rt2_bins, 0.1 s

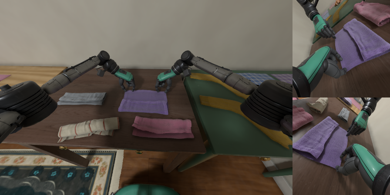R 641 -64 790, -9 3 -100, 7 100 2, 18, tips 15 24 125, 15 70 125, 6 43 74, -10 40 66, -21 39 60. L 645 140 787, -4 -4 -100, -3 100 -4, 17, tips 15 -25 124, 15 -70 125, 7 -44 74, -10 -40 66, -21 -39 60. Base. Head 3 32. Camera 195 5 1192, 69 4 -72, 5 -100 -1

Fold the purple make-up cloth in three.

0 128 129 128 128 128 128 221 128 133 128 128 125 128 128 128 128 128 128 128 128 128 128 128 127 127 128 128 128 218 129 124 128 128 131 128 128 128 128 128 128 128 128 128 128 128 128 128 128 128
